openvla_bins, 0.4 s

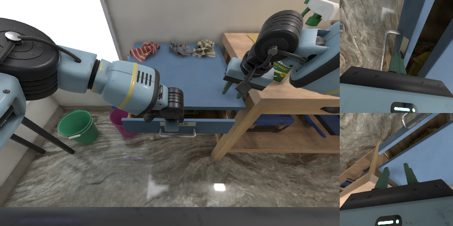R 215 -71 456, 0 39 92, -94 -32 13, 40. L 7 55 582, 0 41 91, 0 -91 41, 0. Base. Head 0 52. Camera 569, 0 -62 -79

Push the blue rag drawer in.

128 128 128 128 128 128 92 128 116 136 128 128 128 0 128 128 128 128 128
